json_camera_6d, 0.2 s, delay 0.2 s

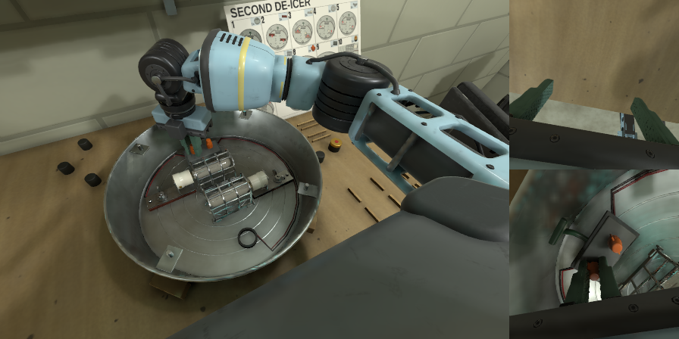R -153 -50 527, 0 62 79, 97 20 -15, 14. L -465 210 172, 1 62 79, 90 -35 26, 110. Base. Head -26 52. Camera 414, 0 -62 -78
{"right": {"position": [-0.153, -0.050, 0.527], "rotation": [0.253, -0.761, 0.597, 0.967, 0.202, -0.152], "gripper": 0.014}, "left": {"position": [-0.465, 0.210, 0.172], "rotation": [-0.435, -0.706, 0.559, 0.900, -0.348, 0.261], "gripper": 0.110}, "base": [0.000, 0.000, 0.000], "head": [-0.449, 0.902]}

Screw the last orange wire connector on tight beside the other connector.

{"right": {"position": [-0.154, -0.050, 0.527], "rotation": [0.932, -0.282, 0.227, 0.362, 0.737, -0.570], "gripper": 0.000}, "left": {"position": [-0.465, 0.210, 0.172], "rotation": [-0.435, -0.706, 0.559, 0.900, -0.348, 0.261], "gripper": 0.110}, "base": [0.000, 0.000, 0.000], "head": [-0.447, 0.902]}
